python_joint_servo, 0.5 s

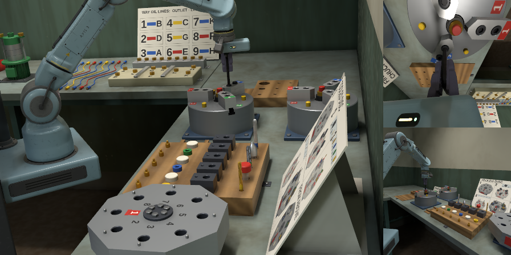R joints 9 36 -6 77 -18 78 -102, 630 -128 186, 1 1 -100, -90 44 -1, 7. Torso joints 458. Base. Camera -163 -1643 622, 37 86 -35, 90 -42 -9
arm.servo_j([0.163, 0.630, -0.104, 1.351, -0.309, 1.366, -1.775])
arm.gripper.move(0.007)
torso.move(0.458)
base.move(0.000, 0.000, 0.000)

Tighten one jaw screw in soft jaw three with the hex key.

arm.servo_j([-0.010, 0.675, -0.405, 1.317, -0.143, 1.417, -0.792])
arm.gripper.move(0.000)
